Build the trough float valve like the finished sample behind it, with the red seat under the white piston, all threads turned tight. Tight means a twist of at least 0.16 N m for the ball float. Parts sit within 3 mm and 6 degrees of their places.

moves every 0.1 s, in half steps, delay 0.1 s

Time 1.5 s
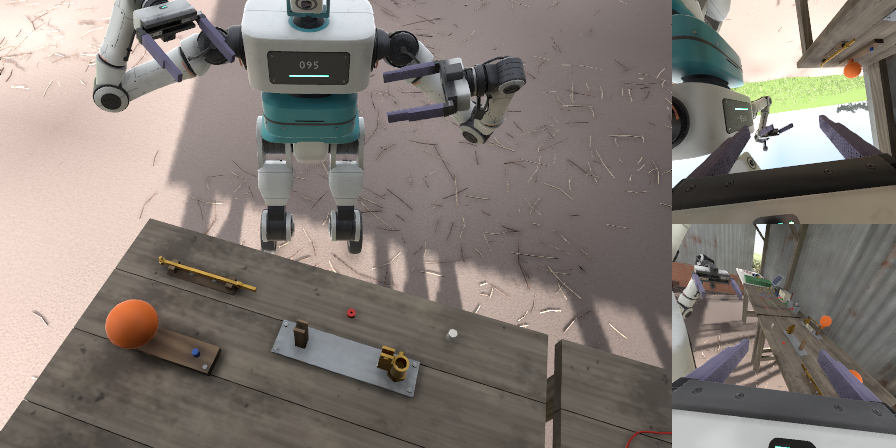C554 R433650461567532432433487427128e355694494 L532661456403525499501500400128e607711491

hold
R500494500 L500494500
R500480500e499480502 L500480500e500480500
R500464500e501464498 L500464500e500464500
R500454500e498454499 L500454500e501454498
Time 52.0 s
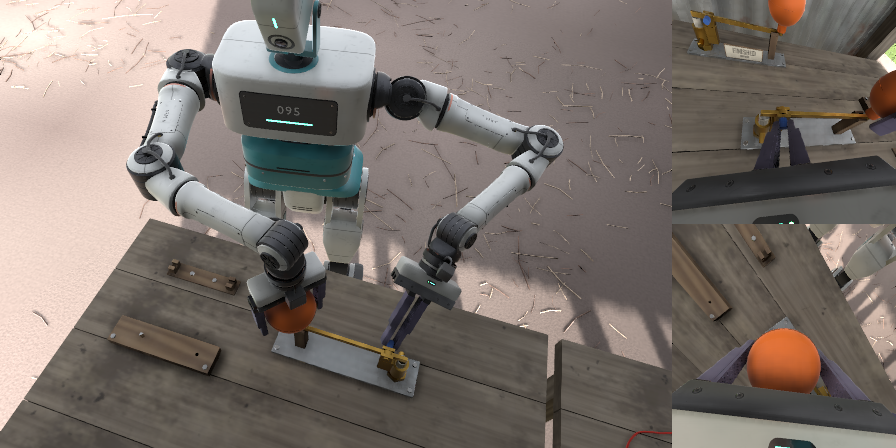C554 R484710343500600501582499557109e424651386 L534719332456568441410466527013e615669427

R500500500500508500500
R500500500500536500500
R501502498500570500500
R501502498500598500500
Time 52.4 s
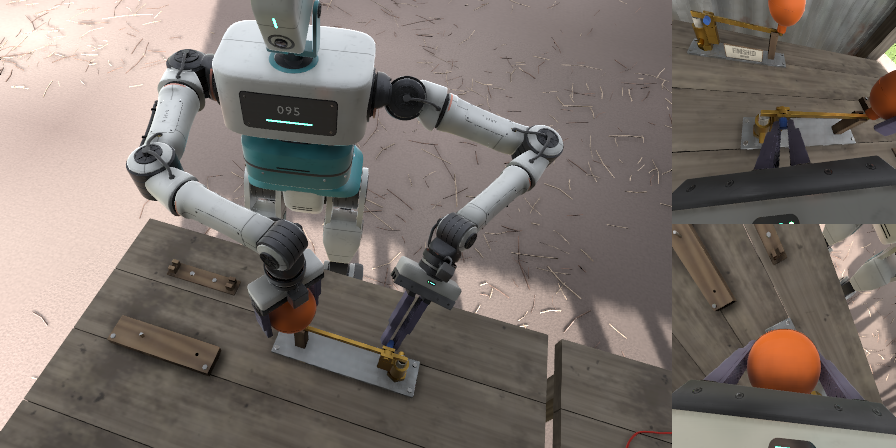C554 R484710343500600501582499557099e423651386 L534719332456568441410466527013e615669427

R500502500500610500500
R500502500500610500500e498506499
R500502500500610500500
R498502499500610500500
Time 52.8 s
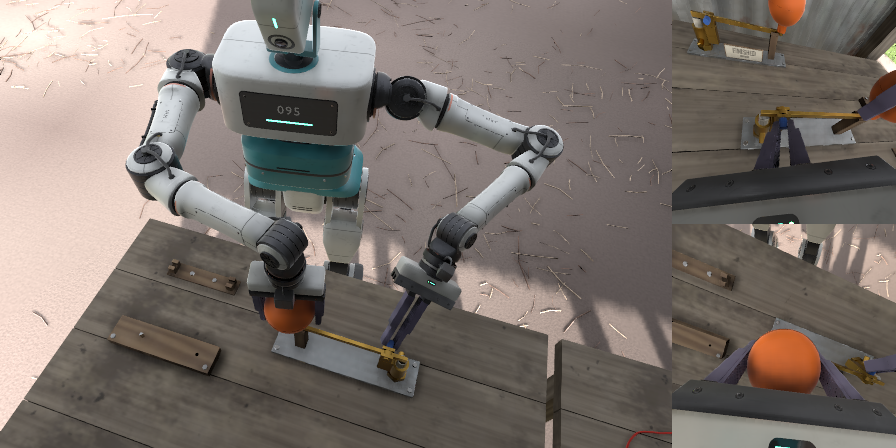C554 R484710343500600500599500483099e423652386 L534719332456568441410466527013e615669427

R498502499502610501500
R498502499502612501500
R498502499500612500500
R498502501500610500500
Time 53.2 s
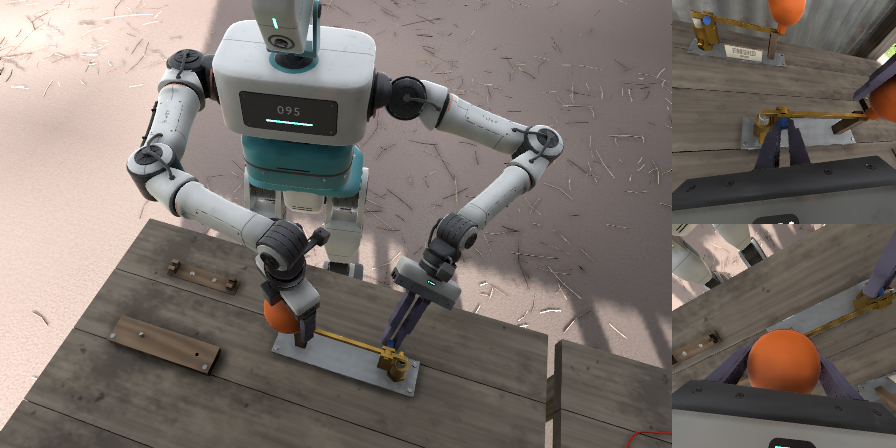C554 R484710342500600500554500416099e423652386 L534719332456568441410466528013e615669427

R498500501502610501500
R498500501502610501500
R499502502500612500500e502508499
R499502502500612500500
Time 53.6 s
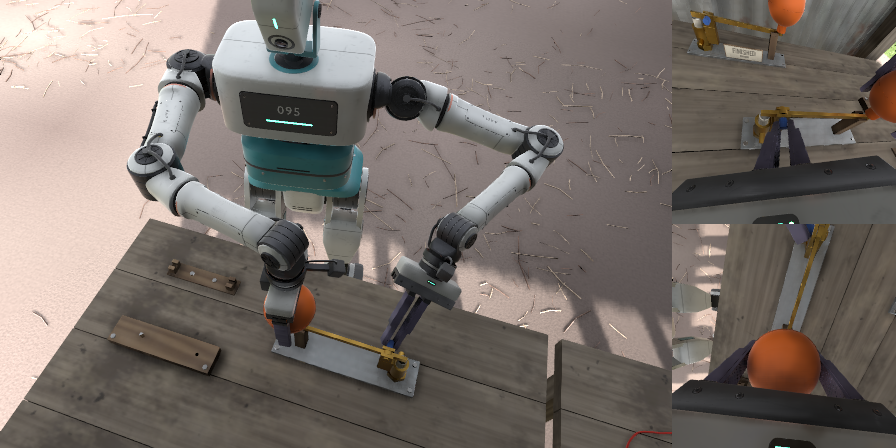C554 R484710342500600500474500403099e424652386 L534719332456568441410466528013e615669427

R499502502502610499500
R499502502502610499500
R499502502501610498500
R499502502501610498500
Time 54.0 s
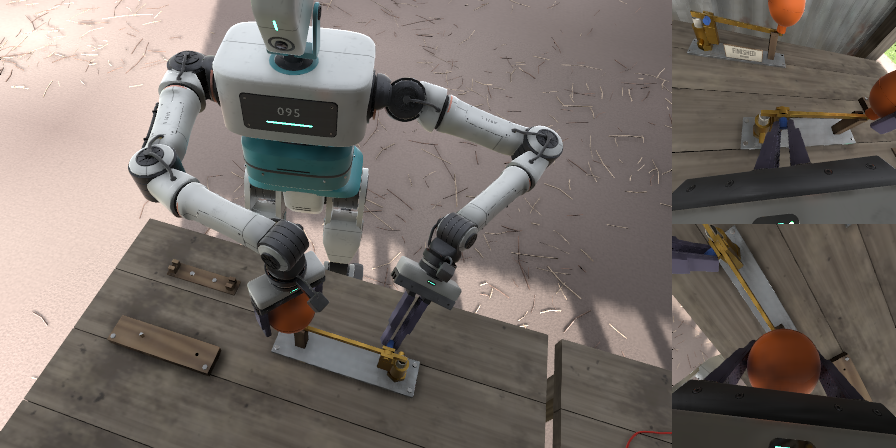C554 R484710342500600500411500455099e424652386 L534719332456568441410466528013e615670427

R499502502501610498500
R501502502501610498500
R502502501500612500500
R500502500500612500500
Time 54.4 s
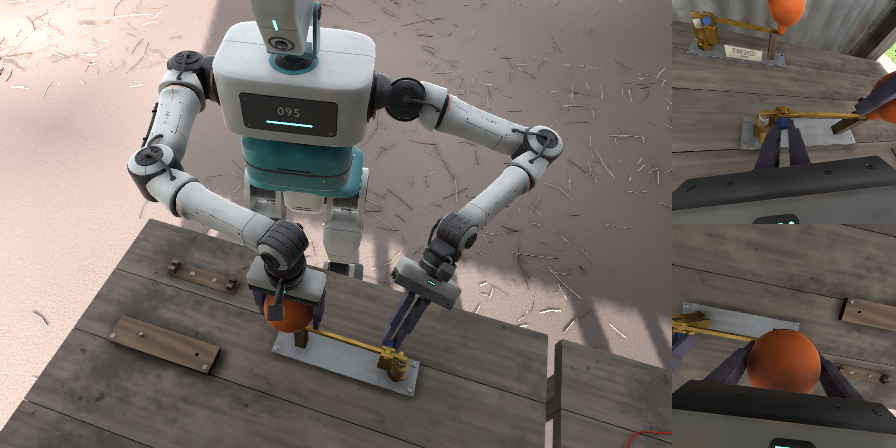C554 R484710343500600500406500535099e423652386 L534719332456568441410466528013e615670427

R500502500500610500500
R500502500502610501500e504506499
R500502500502610501500
R500502500500606500510
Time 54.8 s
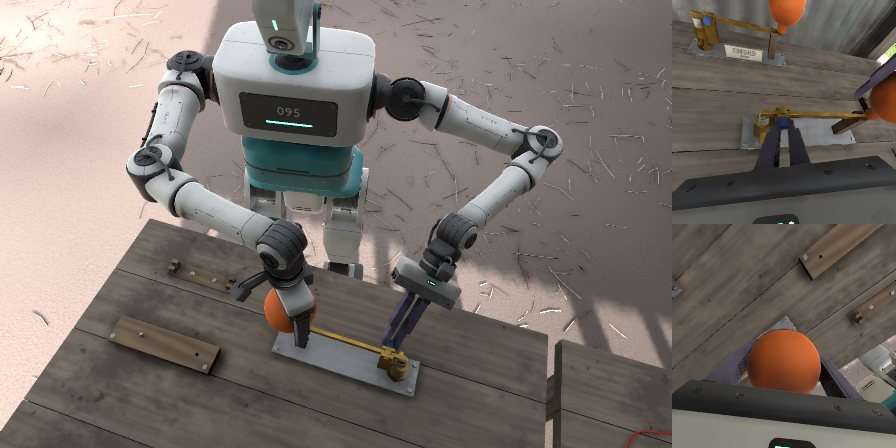C554 R484710343500600500463500593099e423653386 L534719332456568441410466527013e615670427

R500500500500584500500
R500500500502556501500
R500500500502528501500
hold
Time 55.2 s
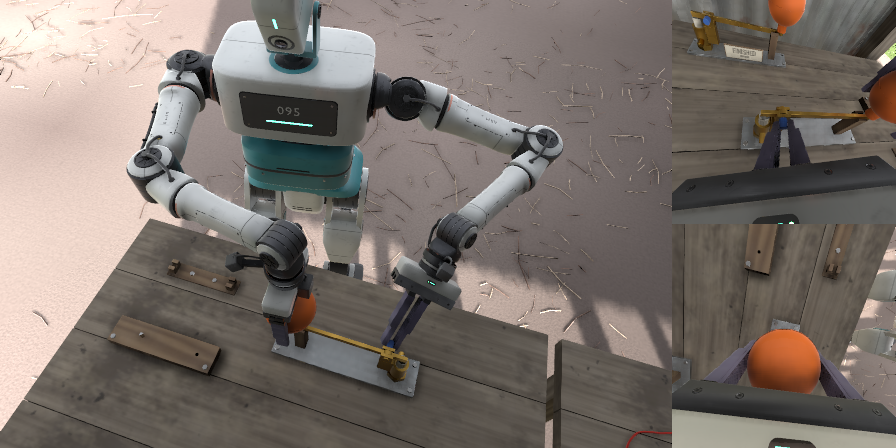C554 R484710343500600500525500597104e423653386 L534719332456568441410466527013e615670427

R500500500
hold
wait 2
R500500500500456500500
R500500500500410500500
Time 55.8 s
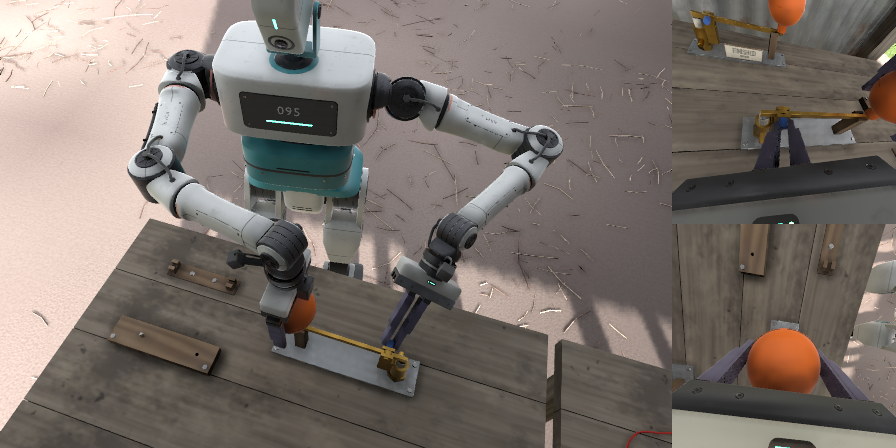C554 R484710343500600501529499596109e424653386 L534719332456568441410466527013e615670427

R500500500498392499500
R501500498498392499500
R501500498500392500500
R500500500500392500500
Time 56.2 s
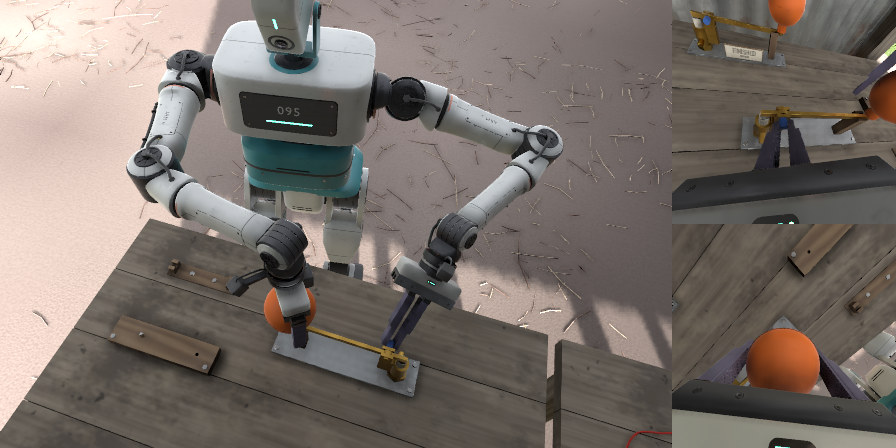C554 R484710343500600500457500590109e423653386 L534719332456568441410466527013e615670427

R500500500500392500500
R501500498500392500500
R501500498500392500500
R500500500498392499500
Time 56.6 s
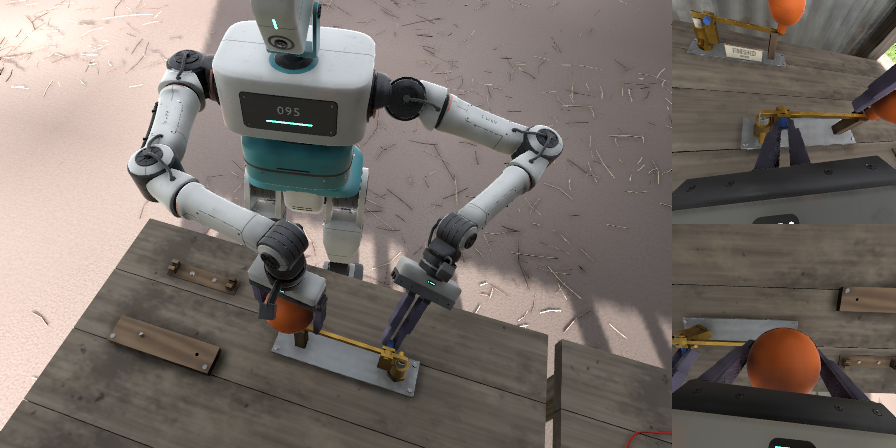C554 R484710343500600501405500531109e424652386 L534719332456568441410466527013e615670427

R498500499498392499500
R498502499500392500500
R500502500502392501500
R502500501500392500500
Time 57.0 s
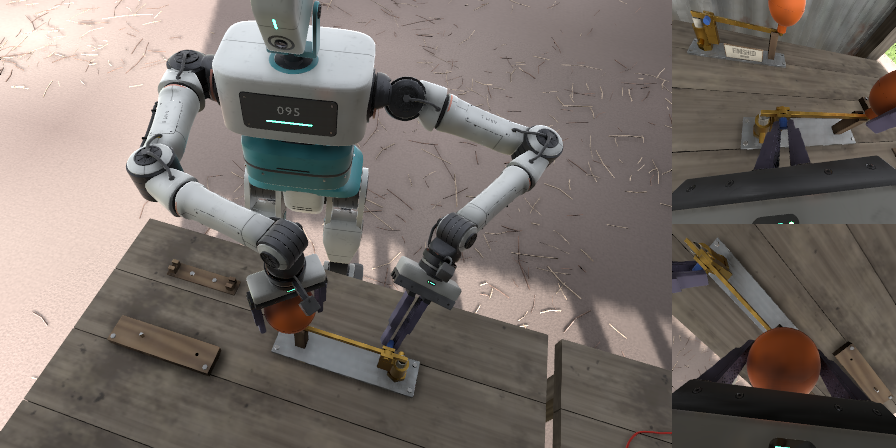C554 R484710343500600500412500452109e423652386 L534719332456568441410466527013e615670427

R500500500500394500500
R498500499500394500500
R500500500500392500500
R501500498500392500500
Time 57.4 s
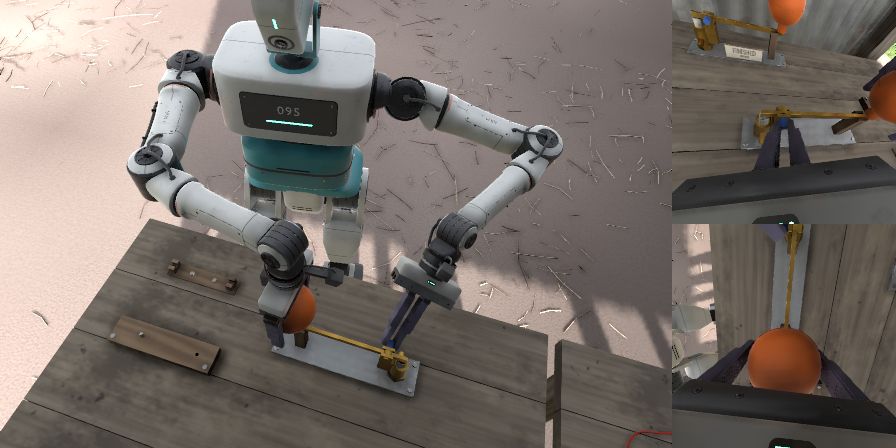C554 R484710343500600500474500403109e423652386 L534719332456568441410466527013e615670427

R500500500500392500500
R500500500500392500500
R500500500500392500500
R500500500500392500500
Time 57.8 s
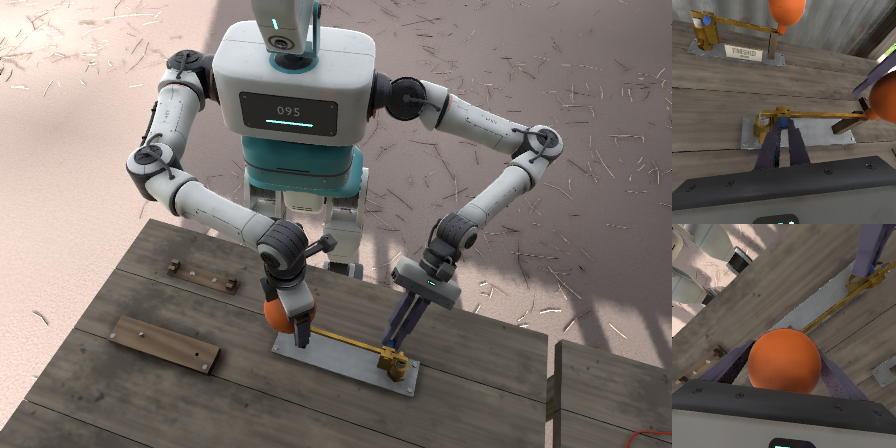C554 R484710343500600500553500415109e423652386 L534719332456568441410466527013e615670427

R500500500500392500500
R500502500500392500500
R500502500500392500500
R500500500500392500500
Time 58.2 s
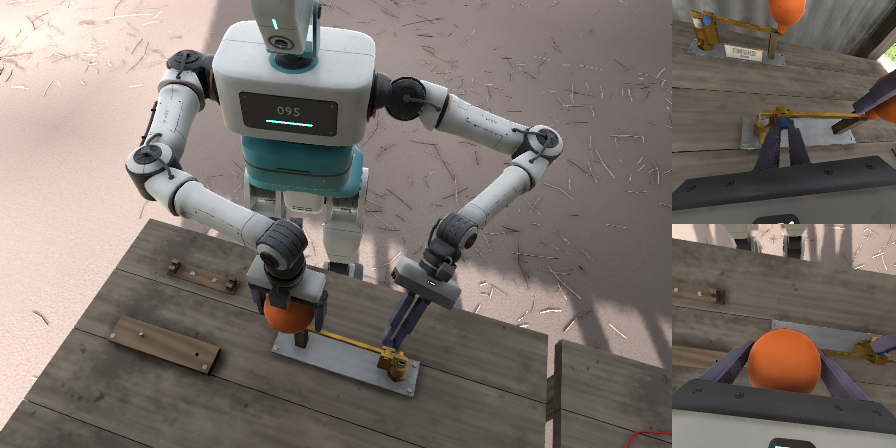C554 R484710343500600500598499480109e423652386 L534719332456568441410466527013e615670427

R501500498500392500500
R501500498500398500486
R500500500499432502500
R500500500499470502500
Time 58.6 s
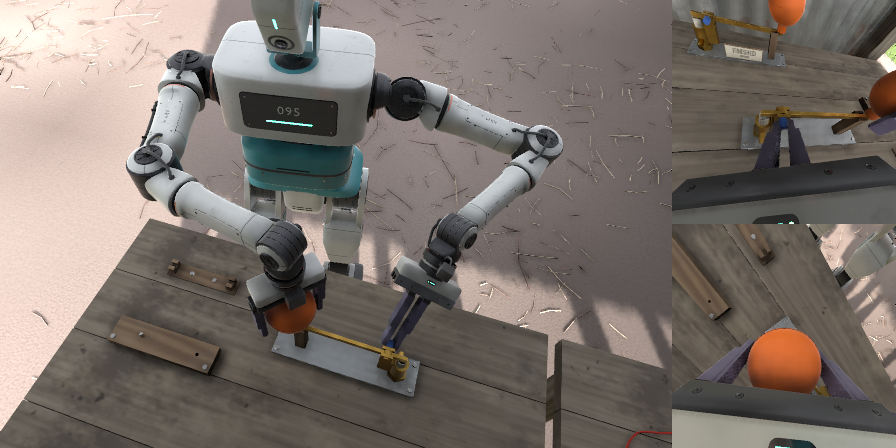C554 R484710342501600500583499556109e423652386 L534719332456568441410466527013e615670427

R500500500500506500500
R500500500500536500500
R500500500500572500500
R500500500500598500500
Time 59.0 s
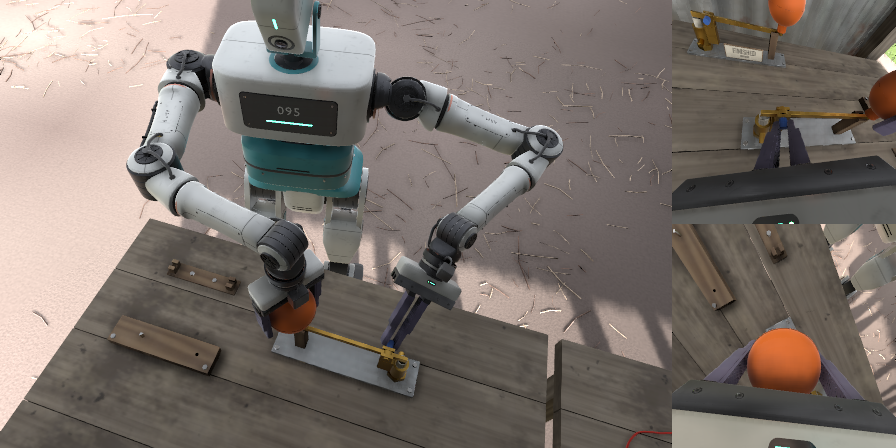C554 R484710342500600500582500557099e424652386 L534719332456568441410466527013e615670427

R500500500500608500500
R500500500500610500500e502508499
R500500500500612500500
R500500500500612500500
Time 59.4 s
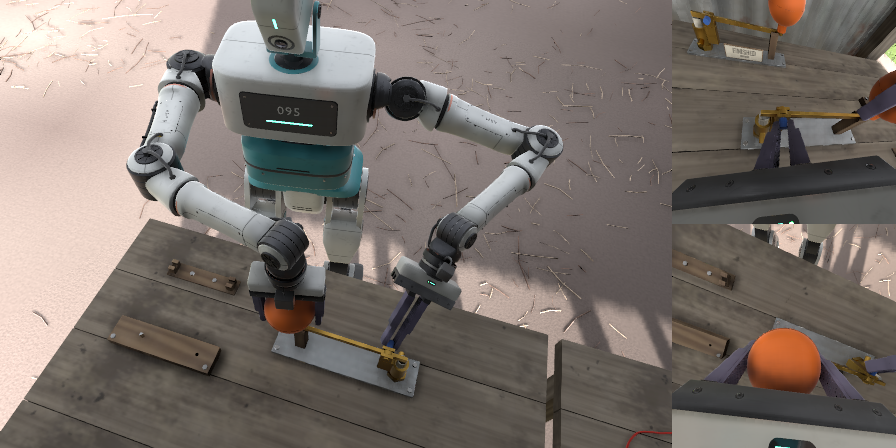C554 R484710342500600500599500483099e424652386 L534719332456568441410466527013e615669427

R498500499500610500500
R498500499500610500500
R498500499500610500500
R500500500500610500500
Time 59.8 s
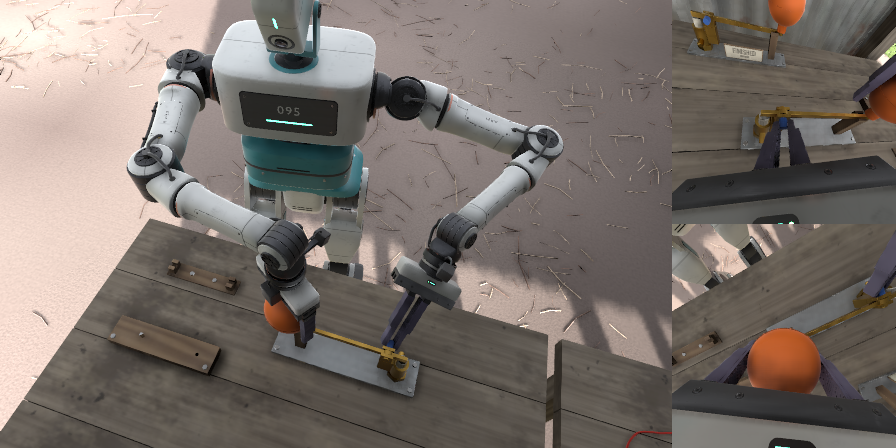C554 R484710342500600500553500415099e423652386 L534719332456568441410466527013e615669427

R500500500500610500500
R500500500500610500500
R500500500500612500500
R500500500500612500500
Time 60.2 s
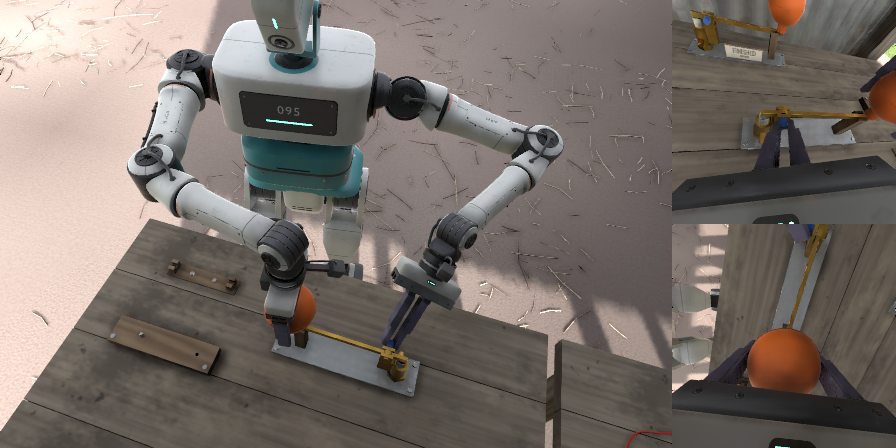C554 R484710342500600500474500404099e424652386 L534719332456568441410466527013e615669427

R500500500500610500500
R500500500500610500500
R500500500500610500500
R500500500500610500500
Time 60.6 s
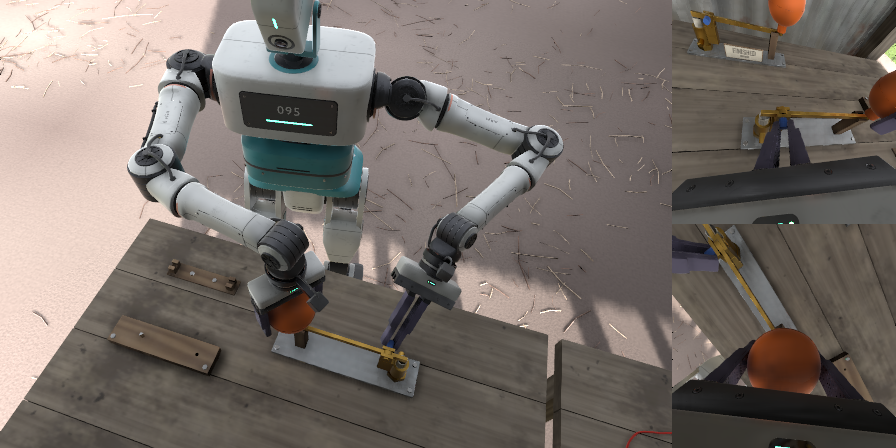C554 R484710343500600500411500455099e424652386 L534719332456568441410466527013e615669427

R500500500500612500500
R500500500500612500500
R500500500500610500500
R500500500500610500500e502508499
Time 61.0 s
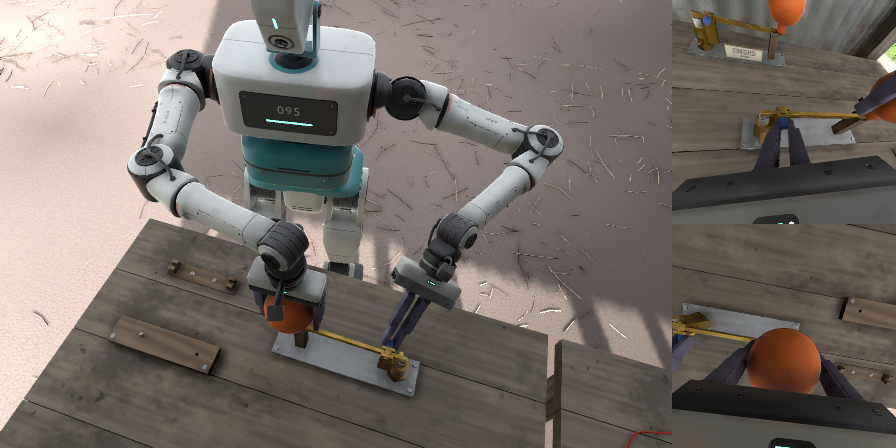C554 R484710343500600500407500536099e424652386 L534719332456568441410466527013e615669427

R500500500500610500500
R500500500500610500500
R500500500500610500500
R500500500500606500510
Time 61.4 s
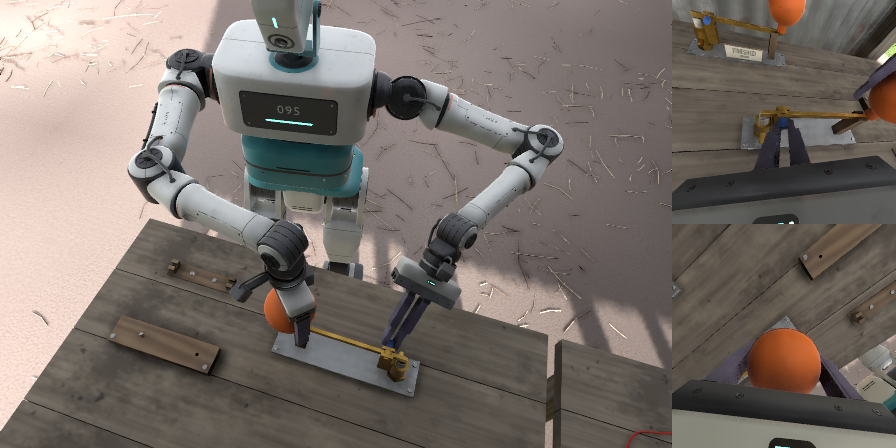C554 R484710343500600500464500593099e424653386 L534719332456568441410466527013e615669427

R500500500500584500500
R500500500502556501500
R498500499502528501500
hold
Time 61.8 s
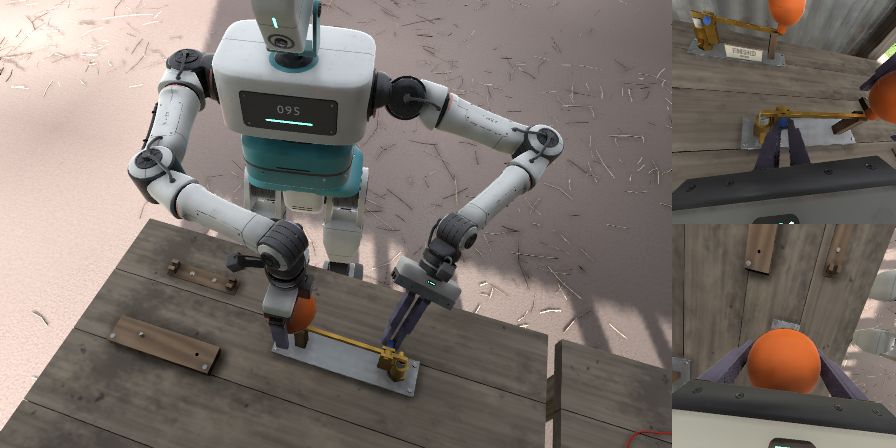C554 R484710342500600500526500597109e424654386 L534719332456568441410466527013e615669427

hold
R500500500500500500500
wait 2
R500502500500454500500
R500502500500410500500
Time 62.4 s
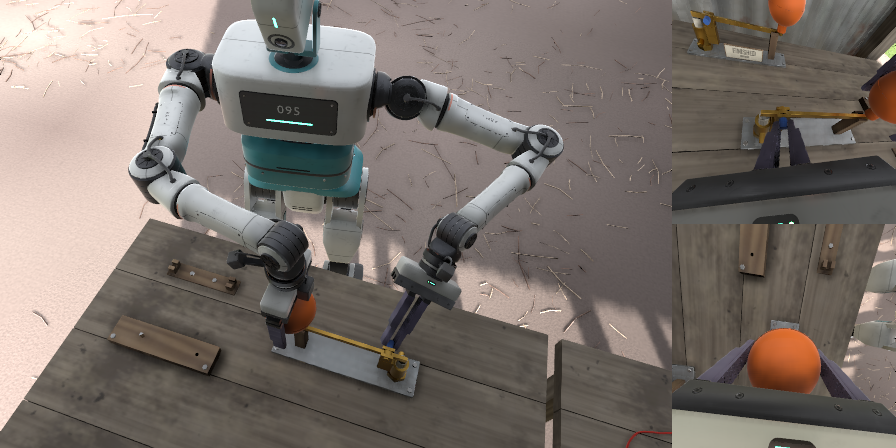C554 R484710343500600500529500596109e424654386 L534719332456568441410466527013e615669427

R500500500500394500500
R501500498500392500500
R501500498500392500500
R500500500501392498500
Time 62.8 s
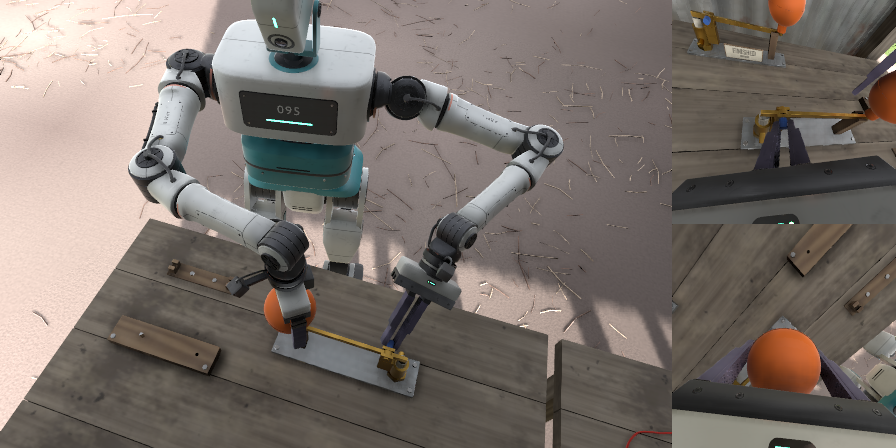C554 R484710342500600500458500591109e424653386 L534719332456568441410466527013e615669427

R500500500501392498500
R500500500498392499500
R500500500498392499500
R500500500500392500500
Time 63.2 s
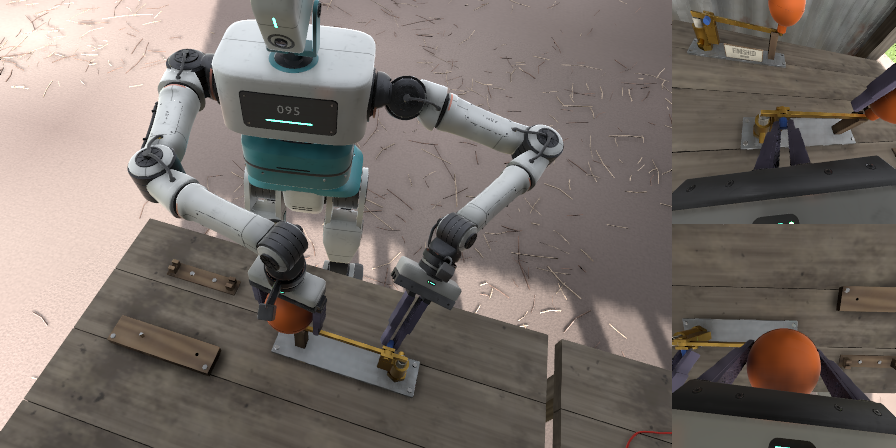C554 R484710342500600500405500531109e424653386 L534719332456568441410466527013e615669427

R500500500500392500500
R500500500500392500500
R501500498500392500500
R501500498500392500500
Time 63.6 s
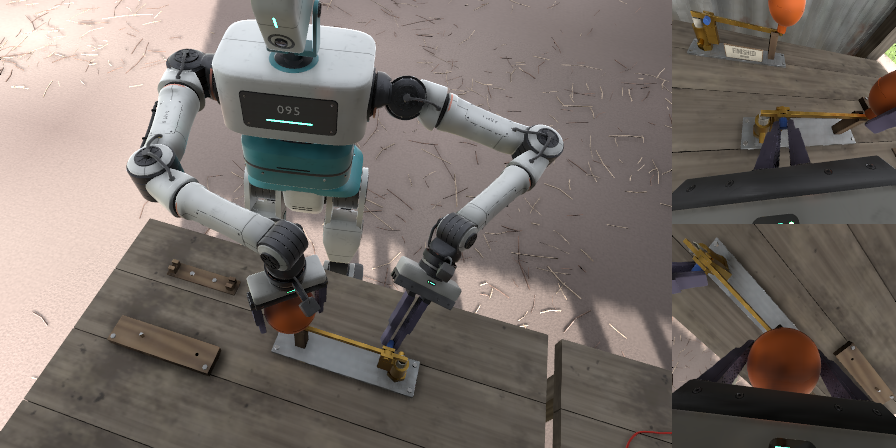C554 R484710343500600500412500452109e423652386 L534719332456568441410466527013e615669427

R500500500500392500500
R498500499500392500500
R500500500500392500500
R500500500500392500500
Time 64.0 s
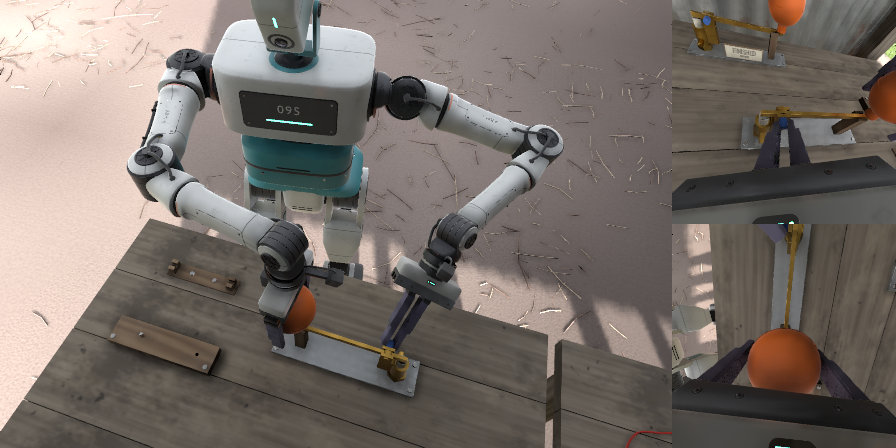C554 R484710342500600500474500403109e423652386 L534719332456568441410466527013e615669427

R500500500500392500500
R500500500500392500500
R500500500500392500500
R500500500500392500500
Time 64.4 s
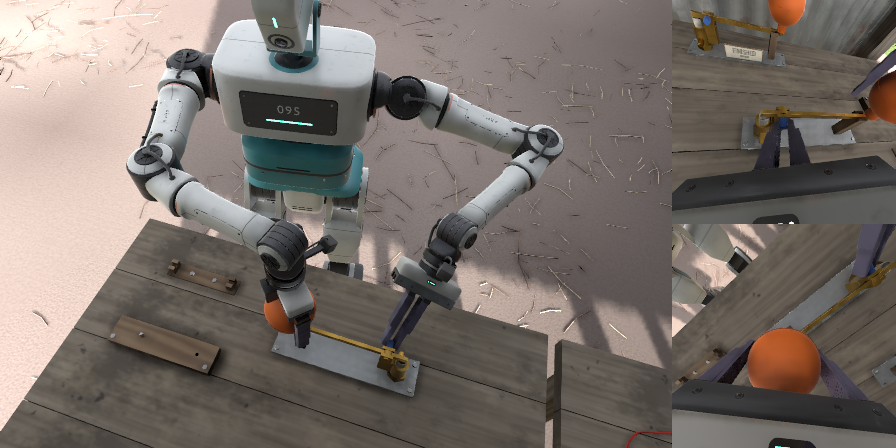C554 R484710342500600500553500415109e423652386 L534719332456568441410466527013e615669427

R500500500500392500500
R500500500500392500500
R500500500500392500500
R500500500500392500500
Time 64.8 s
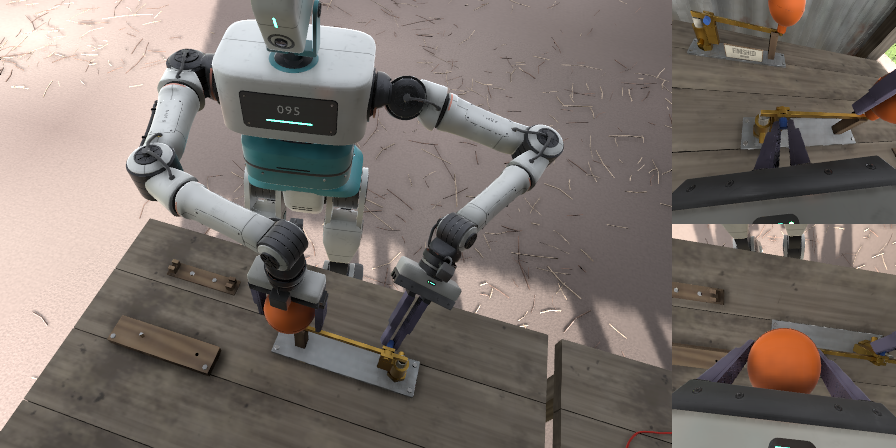C554 R484710342500600500598500480109e423652386 L534719332456568441410466527013e615669427

R500502500500392500500
R500502500500398500486
R500500500500432500500
R501500498500470500500
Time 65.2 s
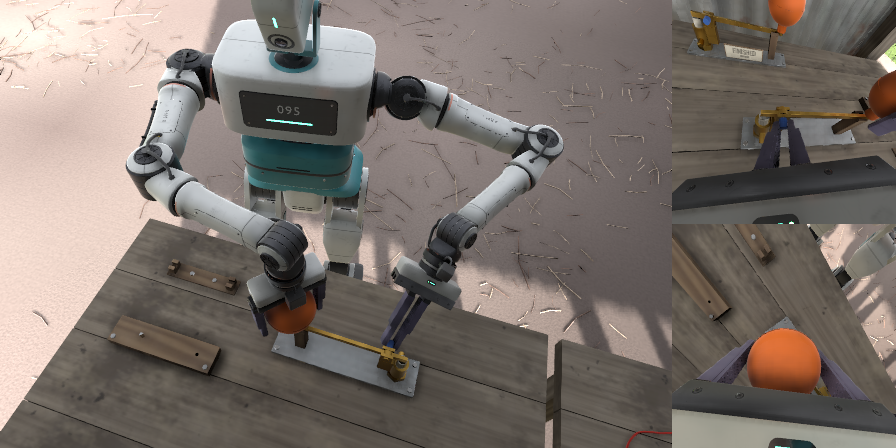C554 R484710343500600500583500556109e423652386 L534719332456568441410466527013e615669427

R501500498500506500500
R500500500500536500500
R500500500500572500500
R500500500500598500500e502508499
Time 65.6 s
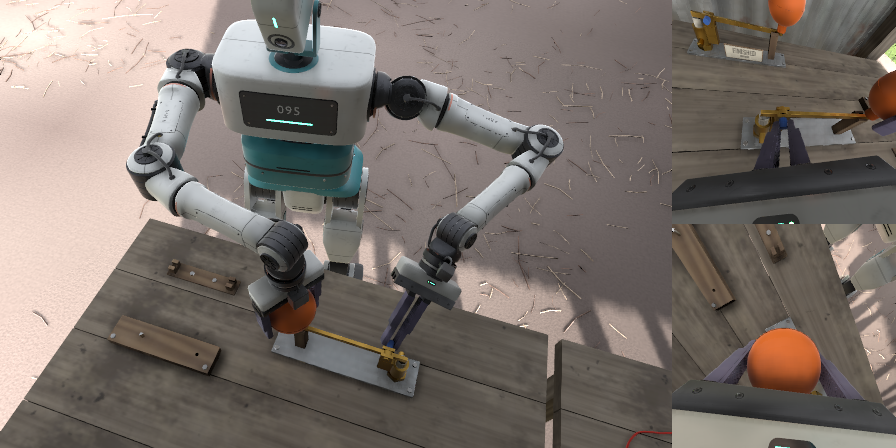C554 R484710342500600500582500557099e423651386 L534719332456568441410466527013e615669427

R500500500500608500500
R500500500500610500500
R500500500500612500500
R500500500502612501500
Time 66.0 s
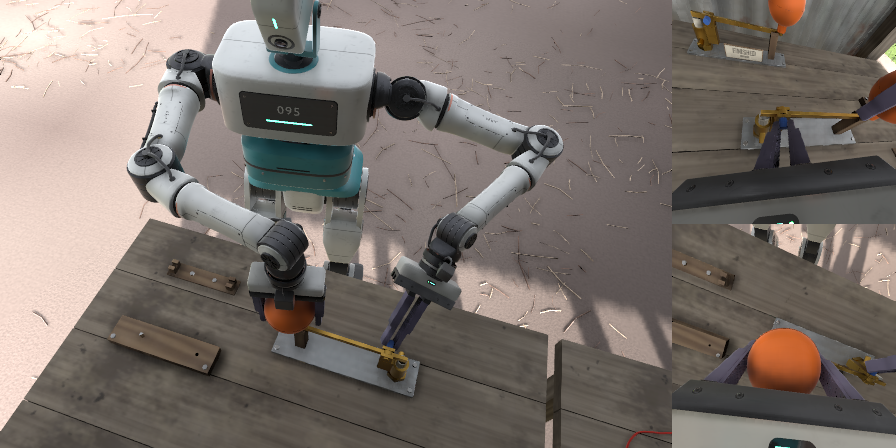C554 R484710342500600500599500483099e423653386 L534719332456568441410466527013e615669427

R500500500502610501500
R500500500500610500500
R500500500500610500500
R500500500500610500500
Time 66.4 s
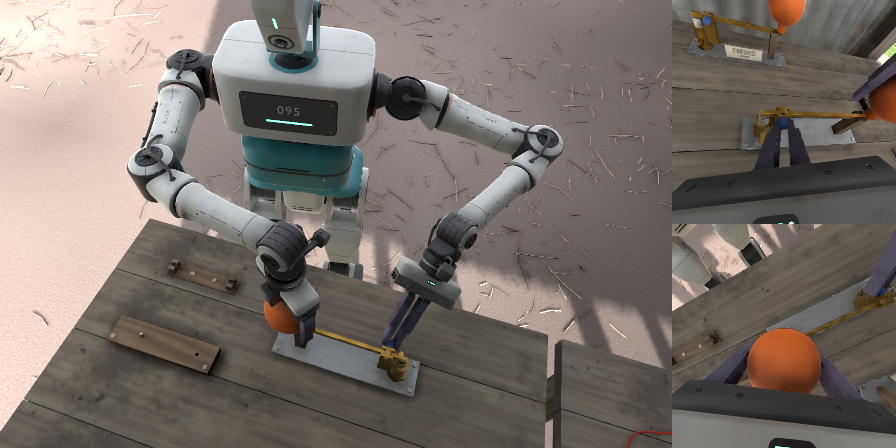C554 R484710342500600500553500415099e423652386 L534719332456568441410466527013e615669427

R500500500500610500500
R500500500500610500500
R500500500500612500500
R500500500500612500500
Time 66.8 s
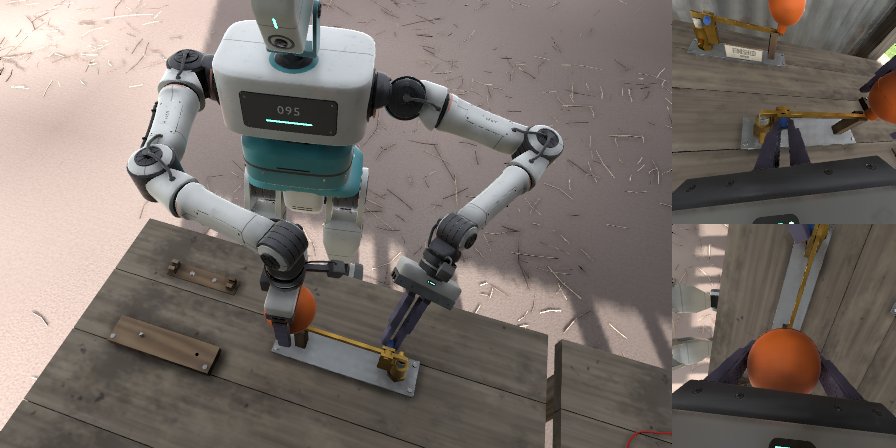C554 R484710342500600500474500404099e423652386 L534719332456568441410466527013e615669427

R500500500500610500500
R500500500500610500500
R500500500500610500500
R500500500500610500500
